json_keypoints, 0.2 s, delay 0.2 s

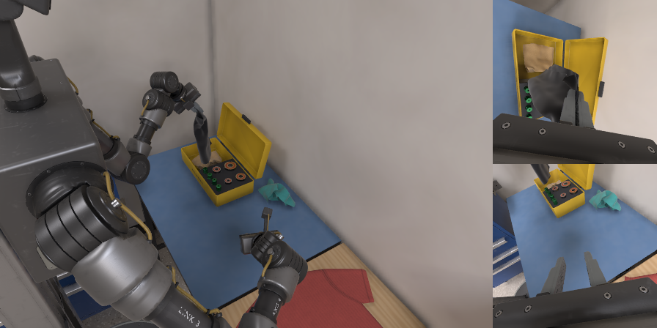R 486 -115 203, 26 70 -67, 94 -35 0, 33. L 569 427 325, 62 9 -78, 78 -15 60, 2. Base. Camera 88 -672 1072, 41 64 -65, 85 -52 3
{"right": {"points": [454.4, -198.2, 283.1, 460.7, -105.4, 202.8, 510.6, -124.0, 202.8]}, "left": {"points": [494.2, 415.5, 419.0, 577.3, 425.2, 332.2, 559.8, 428.5, 318.7]}, "base": [0.0, 0.0, 0.000]}

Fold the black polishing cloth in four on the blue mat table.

{"right": {"points": [454.1, -199.1, 283.0, 460.5, -106.2, 202.7, 510.3, -124.8, 202.7]}, "left": {"points": [502.0, 447.6, 421.3, 582.3, 458.4, 331.9, 562.0, 460.7, 317.4]}}
